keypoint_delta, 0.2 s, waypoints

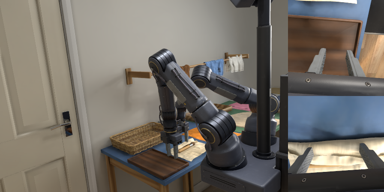R 174 597 1424, 0 100 1, 73 0 69, 92. L 96 563 1192, 1 100 0, 63 0 -78, 40. Base. Camera 631, -2 20 98, 100 9 0

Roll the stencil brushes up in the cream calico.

R504500495501499499501499499 L500500500 B500500500
